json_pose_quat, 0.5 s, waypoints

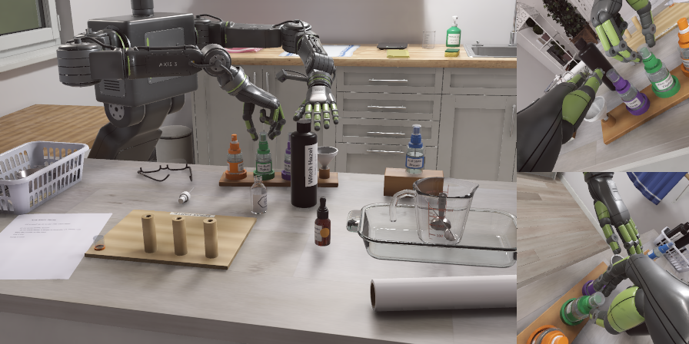R 536 -137 123, 1 7 -100, 66 75 5, 25, tips 14 25 125, 24 66 126, 7 64 125, -10 43 57, -22 41 52. L 600 -9 93, 15 -27 -95, -47 83 -31, 29, tips 56 -104 74, 27 -143 97, 5 -153 102, -17 -145 97, -40 -122 85. Base. Camera 1344 -1300 512, -55 77 -32, 82 57 -3
{"right": {"position": [0.536, -0.137, 0.123], "rotation": [0.009, -0.351, -0.936, -0.032], "gripper": 0.025, "thumb": [0.014, 0.025, 0.125], "index": [0.024, 0.066, 0.126], "middle": [0.007, 0.064, 0.125], "ring": [-0.010, 0.043, 0.057], "little": [-0.022, 0.041, 0.052]}, "left": {"position": [0.600, -0.009, 0.093], "rotation": [0.040, -0.250, 0.956, -0.150], "gripper": 0.029, "thumb": [0.056, -0.104, 0.074], "index": [0.027, -0.143, 0.097], "middle": [0.005, -0.153, 0.102], "ring": [-0.017, -0.145, 0.097], "little": [-0.040, -0.122, 0.085]}, "base": [0.000, 0.000, 0.000]}

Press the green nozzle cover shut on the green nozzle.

{"right": {"position": [0.534, -0.151, 0.157], "gripper": 0.032, "thumb": [0.015, 0.023, 0.125], "index": [0.024, 0.070, 0.126], "middle": [0.006, 0.071, 0.125], "ring": [-0.010, 0.041, 0.065], "little": [-0.021, 0.039, 0.057]}, "left": {"position": [0.591, -0.022, 0.099], "rotation": [0.038, -0.258, 0.955, -0.141], "thumb": [0.056, -0.103, 0.074], "ring": [-0.017, -0.144, 0.098]}}
